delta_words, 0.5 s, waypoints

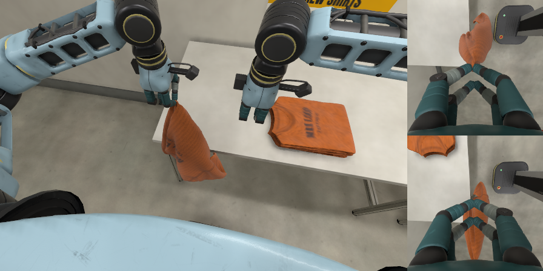R 116 378 277, 2 100 8, -21 8 -97, 0, tips 19 -7 131, 19 4 131, -19 2 130, -19 -9 130. L -98 378 322, 2 100 8, -21 8 -98, 0, tips 19 2 130, 19 -13 130, -19 -7 132, -19 4 132. Base. Head 12 60. Camera 1584, 0 87 49, 100 0 0

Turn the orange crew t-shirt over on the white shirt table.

R right 1 up 1 near 1 tipaway 0t500513494i500481489m500484491r500516492 L right 1 up 1 near 1 tipaway 0t500488494i500519491m500523487r500478487 B501500500 E500500
